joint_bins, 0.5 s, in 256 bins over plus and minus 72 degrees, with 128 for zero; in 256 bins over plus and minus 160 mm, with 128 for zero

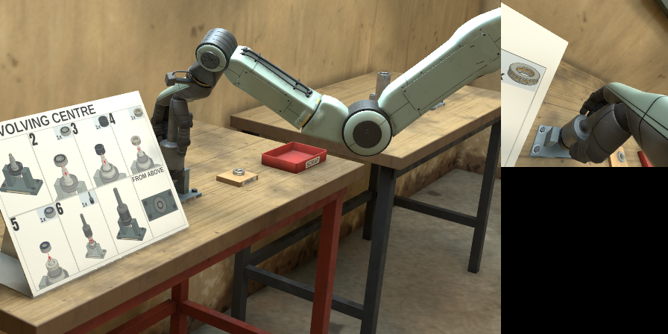R joints -14 39 80 -27 -93 43, 778 89 954, 1 1 -100, 80 -60 0, 60, tips 20 17 149, 31 95 150, 9 96 150, -13 48 79. Torso joints 626. Camera 74 1704 1500, 29 -90 -32, -94 -33 7

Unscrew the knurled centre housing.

124 136 112 116 117 159 109 128 128 127 128 125 127 127 127 127 128 128 128 128
